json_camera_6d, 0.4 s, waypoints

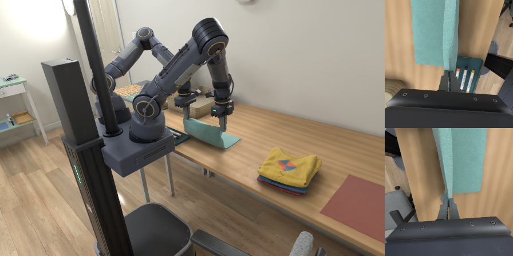R 143 -1 1179, 8 89 44, 69 -37 62, 4. L -27 -58 1328, 9 89 44, -69 37 -62, 3. Base. Camera 1423, -8 -89 -44
{"right": {"position": [0.143, -0.001, 1.179], "rotation": [-0.721, -0.253, 0.645, 0.688, -0.372, 0.623], "gripper": 0.004}, "left": {"position": [-0.027, -0.058, 1.328], "rotation": [0.717, 0.249, -0.651, -0.691, 0.372, -0.619], "gripper": 0.003}, "base": [0.000, 0.000, 0.000]}

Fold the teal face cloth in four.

{"right": {"position": [0.163, -0.002, 1.198], "rotation": [-0.691, -0.266, 0.672, 0.718, -0.362, 0.595], "gripper": 0.000}, "left": {"position": [-0.008, -0.059, 1.349], "rotation": [0.689, 0.263, -0.675, -0.719, 0.360, -0.594], "gripper": 0.000}, "base": [0.000, 0.000, 0.001]}
